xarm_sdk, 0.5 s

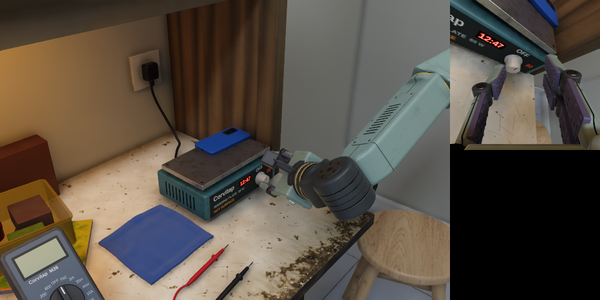R 537 531 67, 86 27 -43, 50 -51 70, 49. Camera -186 646 523, 87 -2 -49, -4 -100 -2
arm.set_servo_cartesian([536.9, 531.3, 66.6, 121.4, -35.3, 87.7])
arm.set_gripper_position(344)

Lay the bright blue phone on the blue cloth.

arm.set_servo_cartesian([552.9, 557.4, 127.0, 145.6, -37.6, 62.5])
arm.set_gripper_position(530)
